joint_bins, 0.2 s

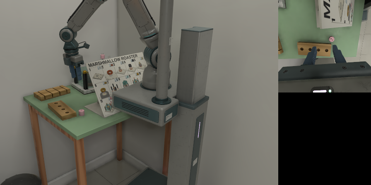R joints -58 22 -20 118 3 46 131, 383 257 206, -1 -12 -99, -100 7 0, 44. Torso joints 596. Base. Camera -640 1029 617, 57 -73 -37, -78 -62 2

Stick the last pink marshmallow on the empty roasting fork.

121 141 133 139 133 106 137 101 128 128 128 128
